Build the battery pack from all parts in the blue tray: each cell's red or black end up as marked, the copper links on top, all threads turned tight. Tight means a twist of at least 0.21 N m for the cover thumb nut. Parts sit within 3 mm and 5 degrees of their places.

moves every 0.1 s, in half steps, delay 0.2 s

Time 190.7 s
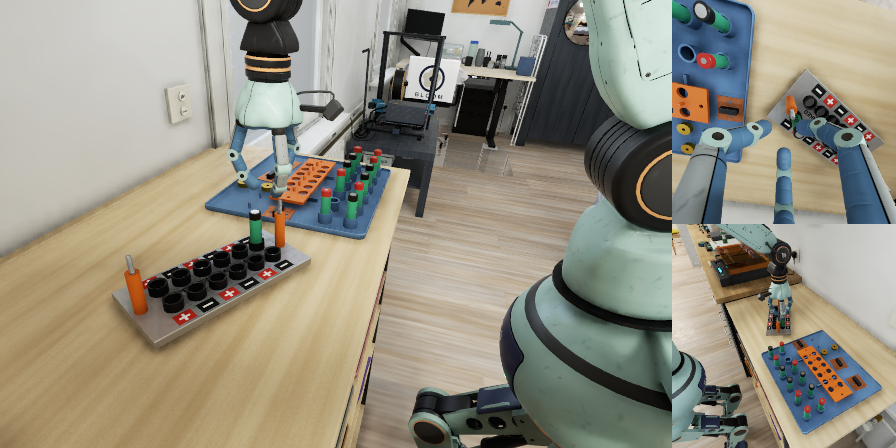C529 R484558388499600500446499416033t500475646i521512646m479512646e555449366

R561500571
R558512569
R551524561502502499500
R533534538
R513538513
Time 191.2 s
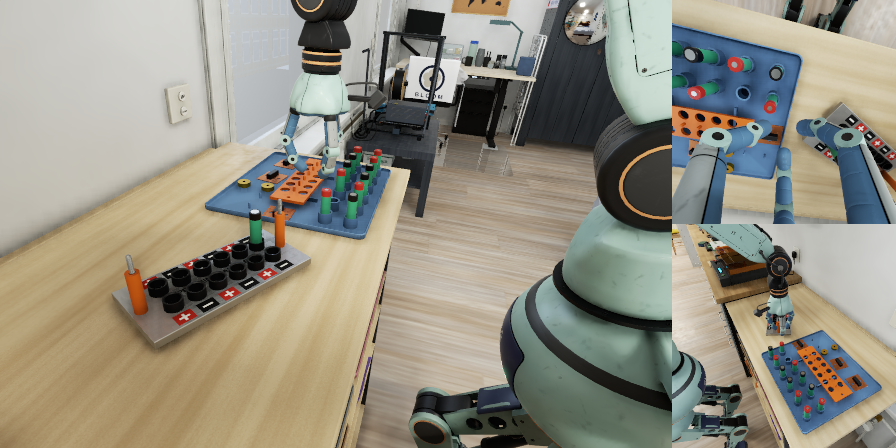C529 R501560407500600499445499416033t500475646i521512646m479512646e561447370

R503528503
R498514501
hold
hold
R500500500
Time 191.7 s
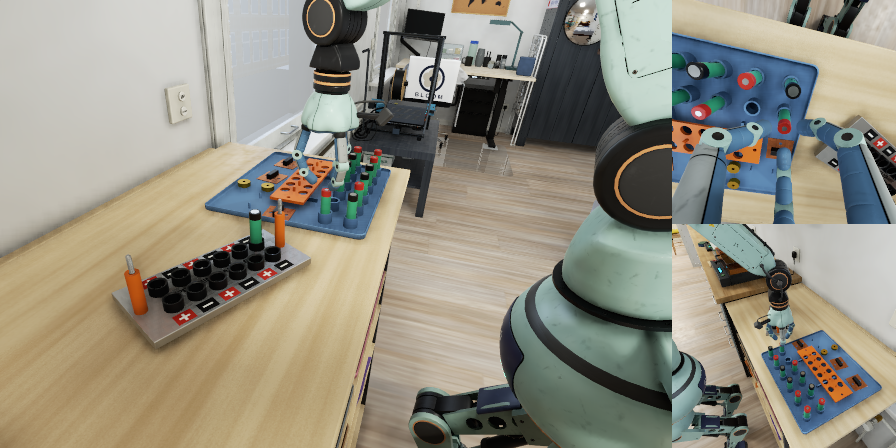C529 R502566409500600500445500417033t500475646i521512646m479512646e558448372

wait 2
R502514499t500505500i496498500m503498500
R502526499
R502530499t500505500i496498500m503498500
R502528499t500505500i496498500m503498500
R500518500t500505500i496498500m503498500
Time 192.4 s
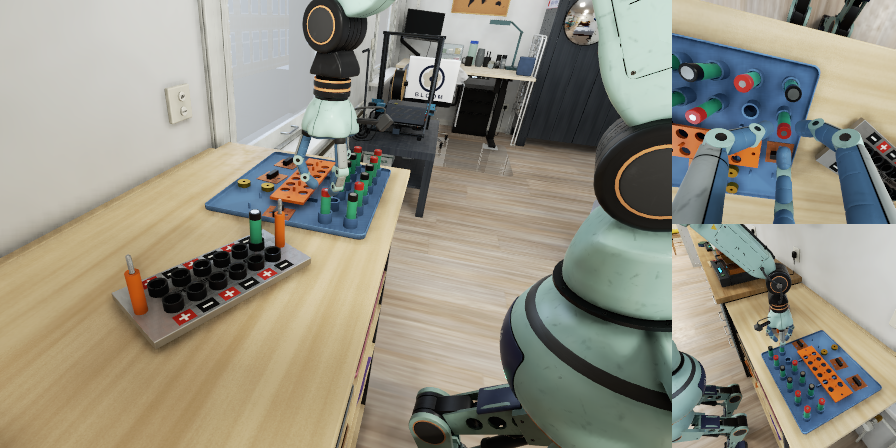C529 R502569409500600500445500417026t500480646i518511646m481511646e556449373

R499508498t500505500i496498500m503498500
Rt500505500i496497500m504498500
R500496500t500505500i496497500
R500478500t500502499i498498499m502499499
R497456497500498500500t500506496i491495494m508495495
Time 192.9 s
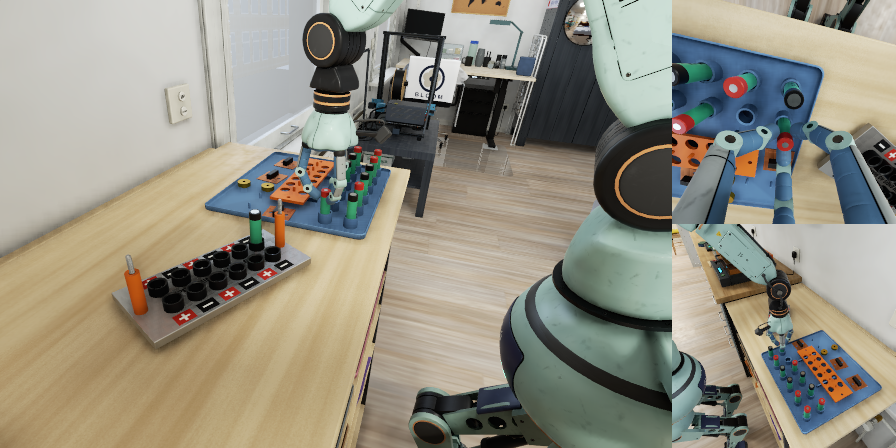C529 R502573409500600500445500417015t500486647i514508647m485509647e555450374

R481436479500488500500t500511494i486492491m514492492
R464426459500476500500t500512493i484491490m516491491
R447432441500470500500i486492492
R438442432498468501500t500511494
R434452427497468499500
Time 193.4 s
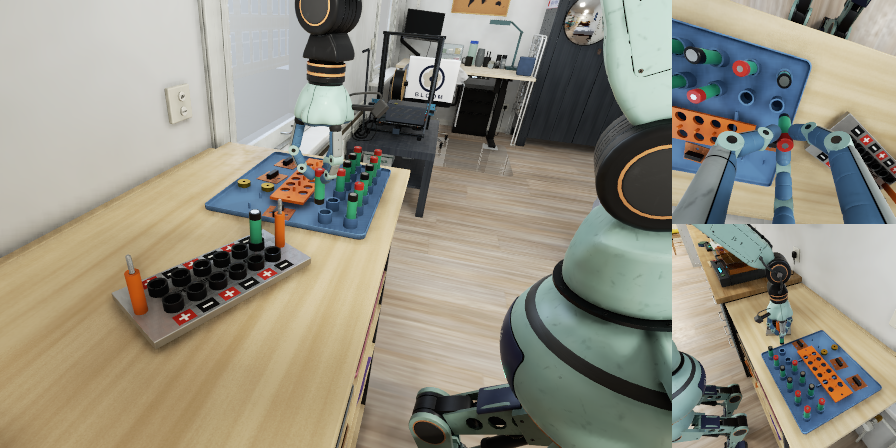C529 R495556401500600501458500409012t500488646i512508646m485508646e561446368

R434460425500470500500
R433476423500470500500
R433494423498468501500
R441532435498468501500
R455568452498470501500
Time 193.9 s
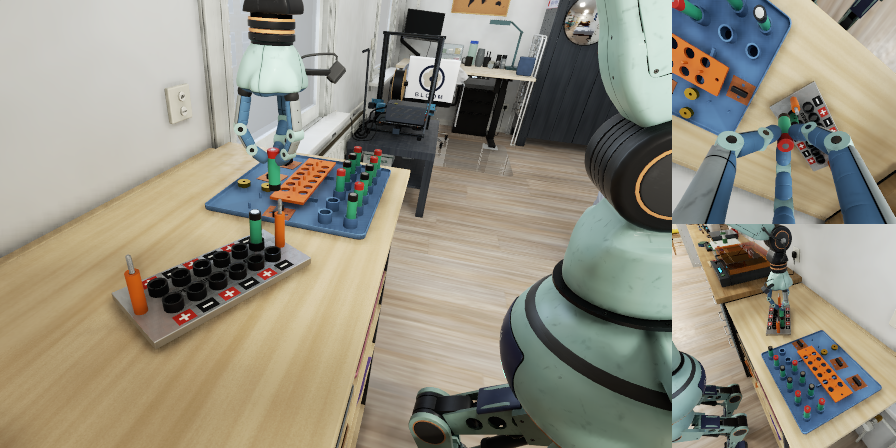C529 R477548380500600500487501401012t500488646i512508646m486508646e554449364

R474578473498476501500
R492566490499484503500
R500540500501492502500
R501518502
R500508500
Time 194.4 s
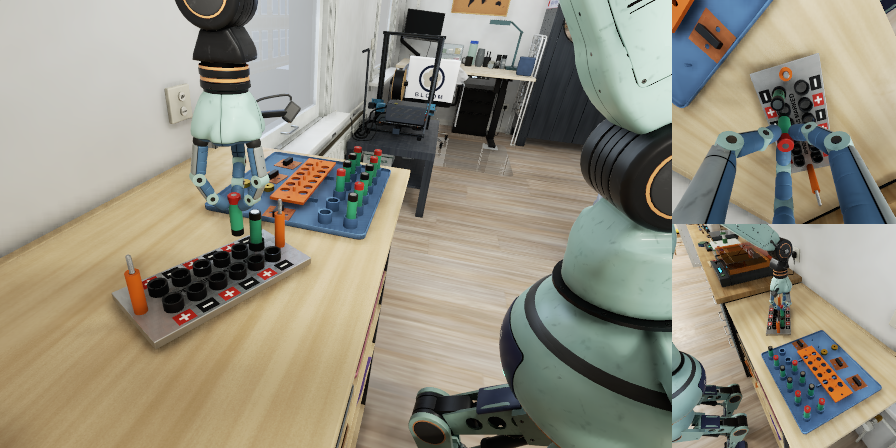C529 R470564373500600500506500400012t500488646i512508646m486508646e543455363

hold
hold
hold
hold
R501504502496500501500
R503510501
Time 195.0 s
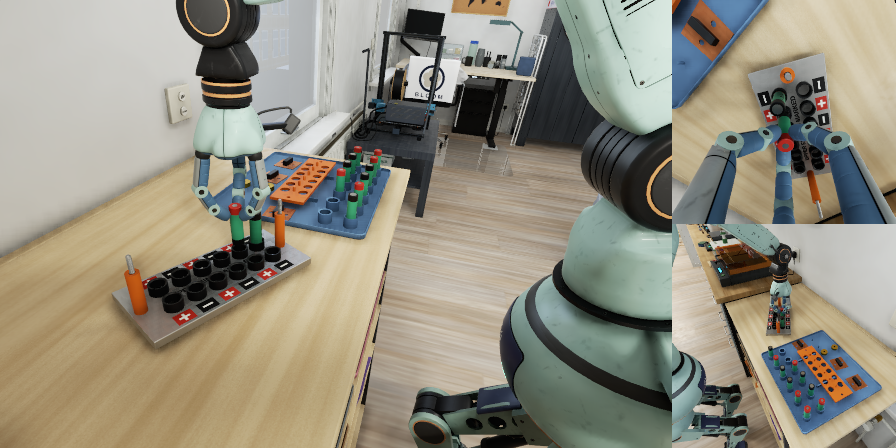C529 R470565373500600500506500400012t500488646i512508646m486508646e543455363

R503516501
R500520500498500501500
R500522500
R500518500
R500510500
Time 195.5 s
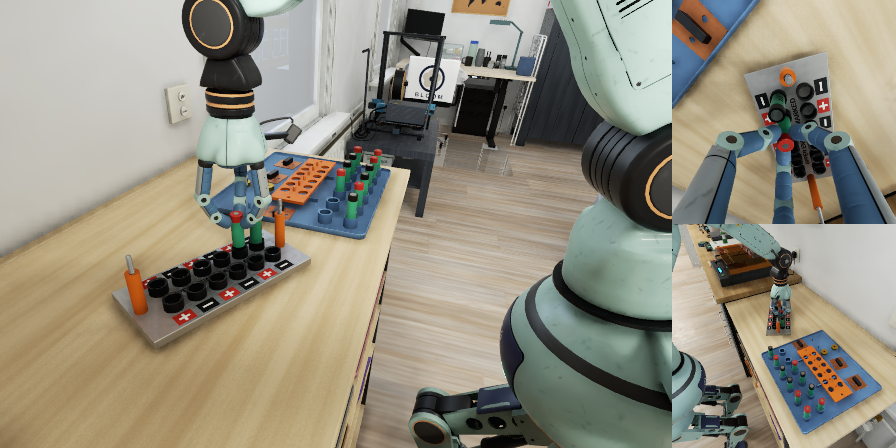C529 R470570373499600498506498400012t500488646i512508646m486508646e541456364

hold
hold
R500502500500498500500t500505498i492496496m508496496
R500500500500496500500t500499500i499500500m501500500
R499500498500494500500t500498500i502501500m498501500
R499498498t500496500i504502500m497502500
